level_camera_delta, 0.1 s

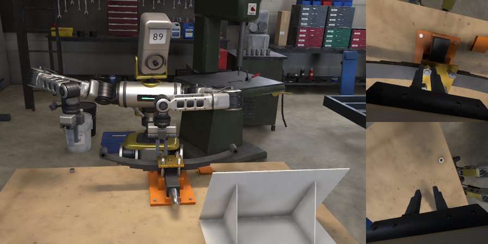R -415 538 1265, 0 100 0, 13 0 99, 30. L -67 581 1281, 0 100 1, 100 0 8, 18. Base. Camera 720, 1 33 94, 100 -3 0

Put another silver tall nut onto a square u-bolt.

R500500500 L499502499499562501482 B500500500
